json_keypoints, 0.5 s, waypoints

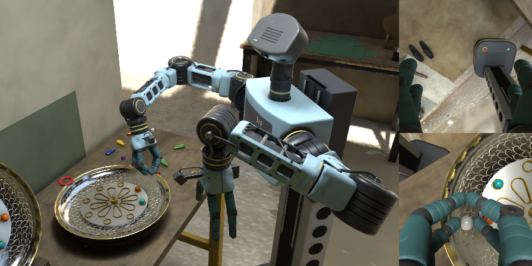R 429 -140 144, -16 40 -90, 94 34 -1, 0, tips 19 -6 130, 19 7 131, -19 17 131, -19 -13 131. L 352 324 335, 0 0 -100, 0 -100 0, 112, tips 19 66 131, 19 -66 131, -19 -66 131, -19 66 131. Base. Camera 567 944 919, -24 -83 -50, -96 27 1
{"right": {"points": [448.3, -188.7, 252.0, 420.0, -143.6, 143.9, 438.9, -136.9, 143.7], "thumb": [18.6, -5.9, 130.2], "index": [18.6, 7.1, 130.8], "middle": [-18.6, 16.7, 131.0], "ring": [-18.6, -13.4, 131.1]}, "left": {"points": [352.6, 323.7, 454.7, 352.4, 257.9, 334.7, 352.4, 389.6, 334.7], "thumb": [18.6, 66.1, 131.1], "index": [18.6, -66.1, 131.0], "middle": [-18.6, -66.1, 131.0], "ring": [-18.6, 66.1, 131.0]}, "base": [0.0, 0.0, 0.000]}

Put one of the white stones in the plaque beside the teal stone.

{"right": {"points": [528.3, -64.7, 223.5, 500.7, -18.2, 115.9, 519.5, -11.4, 115.9], "thumb": [18.6, -3.6, 129.2], "index": [18.6, 2.4, 128.5], "middle": [-18.6, 11.7, 129.3], "ring": [-18.6, -9.3, 129.8]}, "left": {"points": [352.2, 323.5, 454.9, 352.0, 257.5, 334.9, 352.0, 389.2, 334.8]}, "base": [0.3, 0.3, 0.000]}
